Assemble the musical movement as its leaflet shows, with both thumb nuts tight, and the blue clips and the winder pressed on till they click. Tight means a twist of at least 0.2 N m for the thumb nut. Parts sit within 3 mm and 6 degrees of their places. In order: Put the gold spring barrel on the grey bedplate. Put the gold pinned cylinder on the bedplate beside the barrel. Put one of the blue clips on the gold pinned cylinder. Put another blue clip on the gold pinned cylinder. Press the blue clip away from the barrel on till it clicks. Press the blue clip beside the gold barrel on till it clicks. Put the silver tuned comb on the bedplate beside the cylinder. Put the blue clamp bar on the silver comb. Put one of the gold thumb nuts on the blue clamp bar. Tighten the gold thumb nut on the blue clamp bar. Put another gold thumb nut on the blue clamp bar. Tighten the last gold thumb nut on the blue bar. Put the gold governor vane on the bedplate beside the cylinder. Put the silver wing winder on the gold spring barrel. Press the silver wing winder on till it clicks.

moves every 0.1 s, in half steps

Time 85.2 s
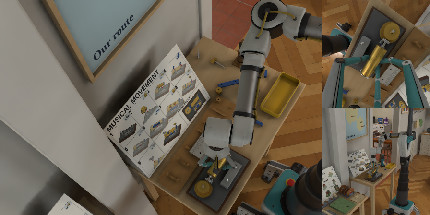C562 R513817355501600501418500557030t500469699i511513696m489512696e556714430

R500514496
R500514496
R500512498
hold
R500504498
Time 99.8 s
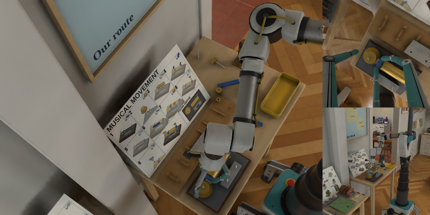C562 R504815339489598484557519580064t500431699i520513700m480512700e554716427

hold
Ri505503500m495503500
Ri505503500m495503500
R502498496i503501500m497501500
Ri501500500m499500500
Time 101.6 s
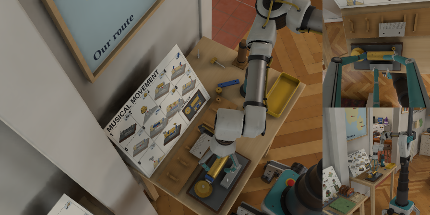C562 R516807353493599491595509529054t500462699i527516699m473516700e560712437

R579504584507628481500t500504500i493496499m507496498
R578504582509628485500t500517496i476486492m525486491
R578506582511628487500t500502500i502501500m498501500
R576506582513628489500
R576506582513630491500
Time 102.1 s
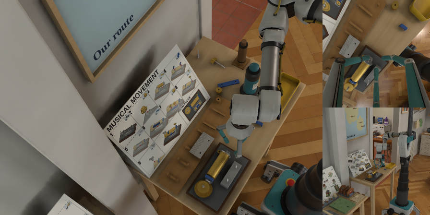C562 R531809369498600500587501451042t500470699i523513698m477513699e570715449

R577506584515630493500
R578506582518628497500
R578506582520628498500
R578506582520628502500
R576506582522626504500e570516547
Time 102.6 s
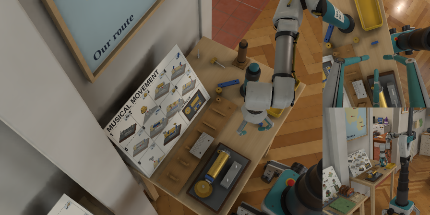C562 R548810389506599510507510401050t500468699i527516699m473516699e583719460

R574510579523620506500
R566516571523610506500
R548530551516580505500
R528542528510548503500
R513536511
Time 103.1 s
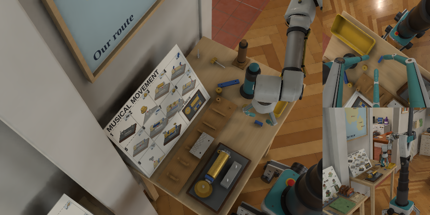C562 R560815401511598517449520416050t500468699i527516699m473516699e595724466

R504522500
R500508498
hold
hold
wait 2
R498512496500498500500
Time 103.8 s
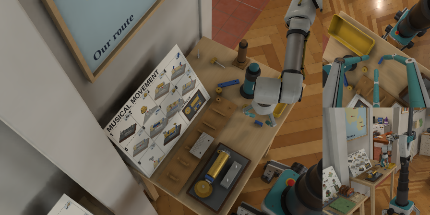C562 R560817401511598517448520417050t500468699i527516699m473516699e595726466

R498528496500496498500
R498544496
R498550498502496500500
R498544498
R500534498
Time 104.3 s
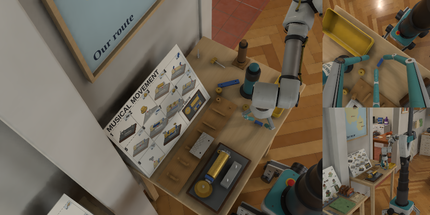C562 R559825401511598518450521416050t500468699i527516699m473516699e595731465

R500518498
R500508498
hold
hold
hold
Rt500498500i496498501m505497500
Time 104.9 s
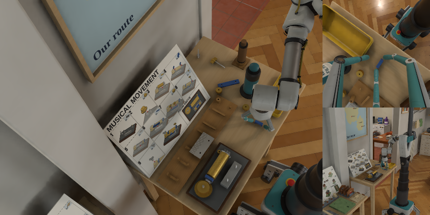C562 R559828401511598518450521416050t500468699i527516699m473516699e595732464

hold
Ri495497500m505497500
Ri494497500m505497500
Ri494497500m505497500
Ri495497500m505497500
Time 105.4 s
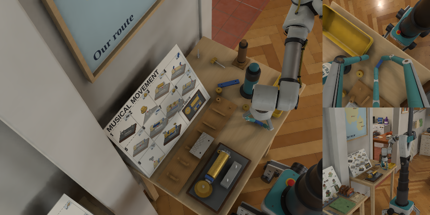C562 R559828401511598518450521416041t500467699i521512700m479511700e595732464

Ri494497499m506498499
Ri492497498m508498499
Ri491497498m509499499
Ri489498497m510500498
Ri489500497m511500497
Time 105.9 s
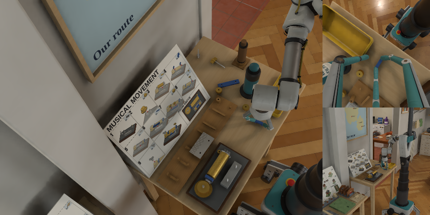C562 R559828401511598518450521416040t500467699i520510700m480511701e595732464

Ri488501497m511501497
hold
hold
R500482498
R498464496
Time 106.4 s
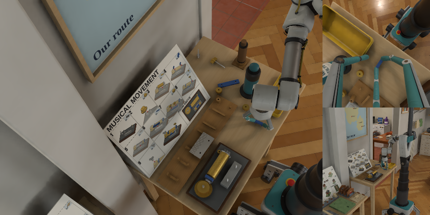C562 R559827401511598518450521416041t500467699i520512700m480512700e595732464

R491438489e488464505
R478424476500502500500e472456498
R452426449e440462474
R426438425500504498500e412474449
R405448407500506498500
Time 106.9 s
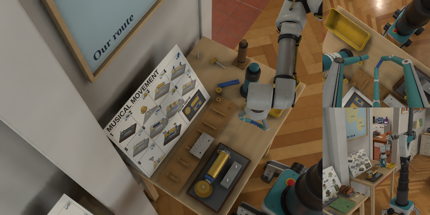C562 R553815395511598518449521416041t500466699i520512700m480512700e587726461

R396452398500508500500
R394454396500508500500
R398456395500506500500
R404466403500506500500
R415482414500504502500
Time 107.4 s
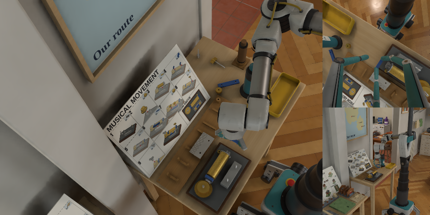C562 R530806374513598517445522419041t500467699i520512700m480512700e566723442

R441506440
R469526466
R489528487
R498520496
hold
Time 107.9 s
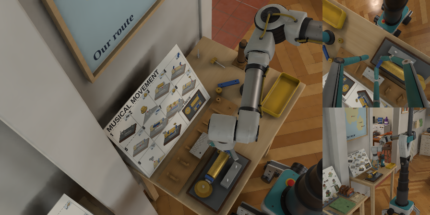C562 R524810368512598518444521420041t500467699i520512700m480512700e561726434

hold
hold
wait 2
R504506502
R506512504
R506518504502500498500
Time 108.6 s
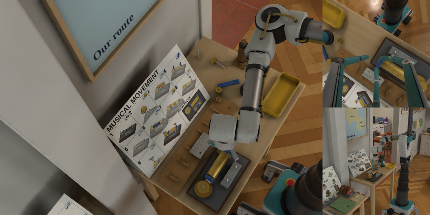C562 R524811368512598517444521420041t500467699i520512700m480512700e561726435

R504516502
R502516498
R500514496
R500510496
hold
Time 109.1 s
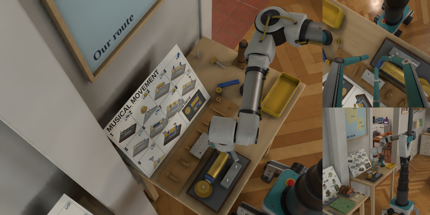C562 R525814369513598518444522420041t500467699i520512700m480513700e561728434

hold
R500500498
hold
hold
hold
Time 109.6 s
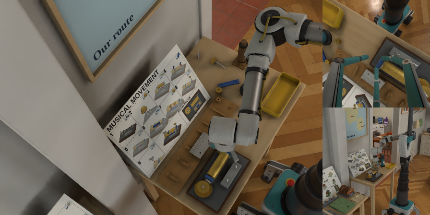C562 R525815369513598518444522420041t500467699i520512700m480513700e561728434

R500504498
R500508498
hold
hold
hold
Ri505503500m495503500
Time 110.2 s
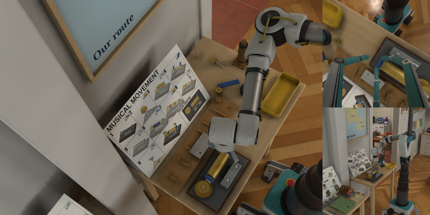C562 R525815369512598518444522420041t500467699i520512700m480512700e561729434

hold
Ri505504500m495503500
Ri505503500m495503500
Ri502501500m497501500
hold
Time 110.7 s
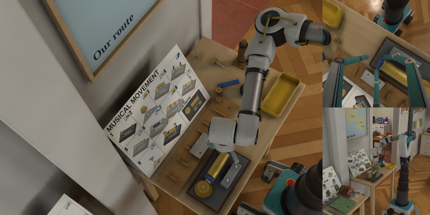C562 R525816369512598518444522420051t500467699i527516700m474516700e561729434

hold
Rm500499500
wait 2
R500480498t500505501i495497500m506497500
R500460498498502502500t500510501i490494500m510494500
R500442498483502511500t500512500i489493500m511494500
R502444498470504522500t500513500i489493500m511494500e554488578
R504474500468502523500t500513500i495497500m505497500e562504580
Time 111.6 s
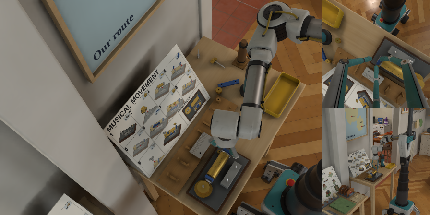C562 R524809368508599511443513419023t500480700i515509700m485509700e564727439

R504508500475502516500t500506500i495497500m505497500
R502524496i498499499m502499499
Rt500510496i485492494m515492494
Rt500503500i498499500m502499500
R500502496t500508497i490494496m510494496
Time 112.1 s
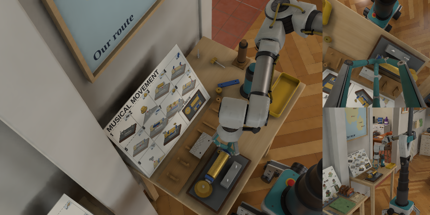C562 R524811368501600500441500419000t500492698i505503697m495503697e570729446

Rt500497501i503502502m497502502
Rt500497501
Rm496502502
Ri502501501
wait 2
R502508498500500502500
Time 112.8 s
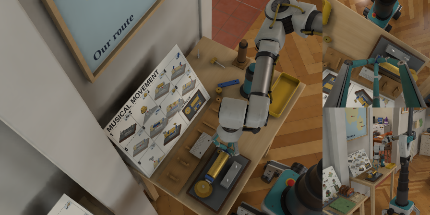C562 R524811368501600500441500419007t500490699i509505700m491505700e570729446

R502518498
R502524498
R500524498
R500522498m500501500
R502528500
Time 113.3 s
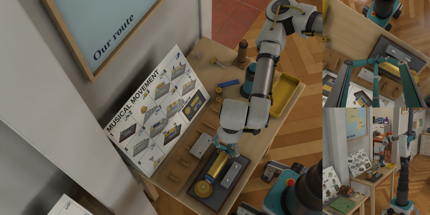C562 R524813367499600500442499419007t500490699i509504699m491503699e571731446

R502532500i500502501
R502536502i500503502m499504502
R502536502i500504503
R502534502502500498500i500505504m499506504
Ri500506504
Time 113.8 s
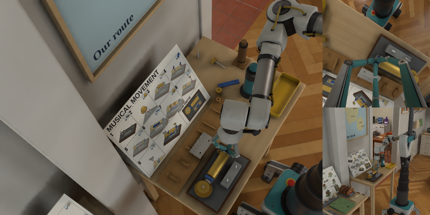C562 R524814367498600499442499419006t500490699i509502697m492502697e571732445

Ri500507505m498507505
Rm498508505
R504534502i499508506m498509506
R504526502t500496501i503511506m493512506
R504510502t500496500i504512505m492513505
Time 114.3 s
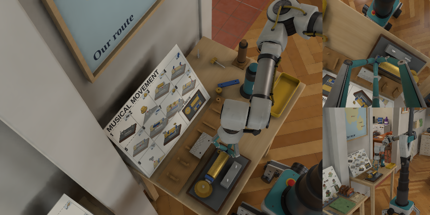C562 R524814367498600500442499419008t500487700i509503698m492503698e571732445

R498486496502506498500i505513505m491513505
R489456485500516498500i507512505m491513505
R471444458500540500500m490511504
R452450427500572500500i504507501m497502500
R439470406500598500500i499495498m503493497
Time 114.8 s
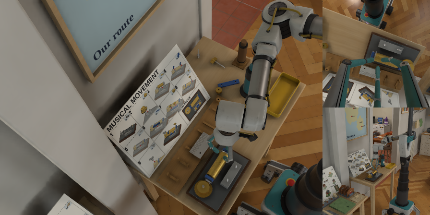C562 R519807361500600500423499436027t500486699i515516703m482515703e567730442

R430486395500612500500i498492497m505492497e440522398
R430494397500612500500i497493497m504494497
R434502403500606500500m502497499
R450514424500584502500
R468528450500554502500
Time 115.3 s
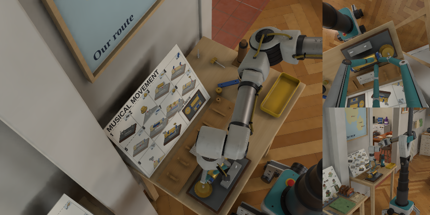C562 R506807342500600500400500502016t500486699i512508700m487507700e556735421

R484532475500528502500
R495526490
hold
hold
hold
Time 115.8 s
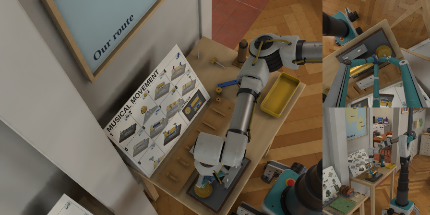C562 R505811341500600500401500510016t500486699i512508700m487507700e556738417

hold
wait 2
R502508500m501500500
R504518500t500511496i486491494m515492494
R504524500t500502500i498498500m502499500
R504524498t500506498i492495497m508495497
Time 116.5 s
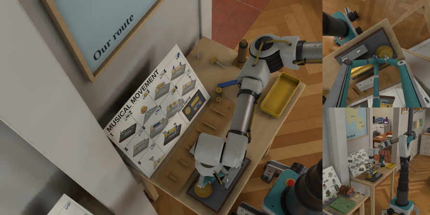C562 R505814341500600500400500510003t500491698i507504698m494503697e557740417

R502520498t500520492i475486487m525485487
R502524498t500500501i497499499m502499500
R498528500t500510497i485493494m514492494
R498534500t500521491i471485484m528485485
Rt500524489i466481480m532482481
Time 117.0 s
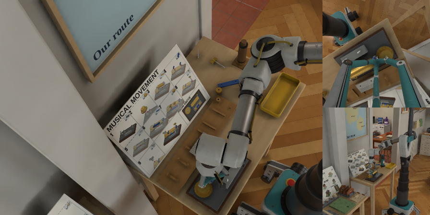C562 R506814341499600500400499510000t500494695i504501697m497502695e557740417

Rt500525489i466482479m533481481
Rt500529486i461478474m538478476
Rt500533484i456476470m542476472
Rt500534482i455475468m544475470
Rt500535482i453475467m545474469
R498520500t500530485i459478472m539478474
R498504500t500507496i484492490m515492492
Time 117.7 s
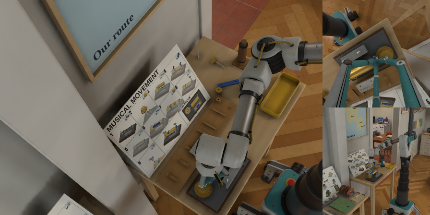C562 R506815341499600500400499510000t500495694i504501696m497501695e557741416

R496480504500494500500t500479504i515510502m483510504
R493452513500482500500t500469505i527518503m471517505
R486440533500458502500i526517504e497452536
R478458558498428502500e504448552
R470486579498402504500
